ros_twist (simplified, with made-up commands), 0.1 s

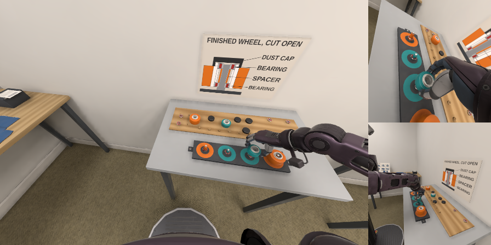R 370 -279 927, 0 0 -100, 76 64 0, 41, tips 13 12 105, 20 67 105, 5 66 105, -8 35 47, -18 35 43. Base. Camera 128 -3 1362, 66 1 -75, 1 -100 0

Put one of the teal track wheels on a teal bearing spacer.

twist: {linear: {x: 0.000, y: -0.010, z: -0.030}, angular: {x: 0.00, y: 0.00, z: 0.00}}
gripper: {position: 0.026}
thumb: {thumb_x: 0.000, thumb_y: 0.000, thumb_z: 0.000}
index: {index_x: 0.000, index_y: 0.000, index_z: 0.000}
middle: {middle_x: 0.000, middle_y: 0.000, middle_z: 0.000}
ring: {ring_x: 0.000, ring_y: 0.000, ring_z: 0.000}
little: {little_x: 0.000, little_y: 0.000, little_z: 0.000}
cmd_vel: {linear: {x: 0.000, y: 0.000}, angular: {z: 0.00}}
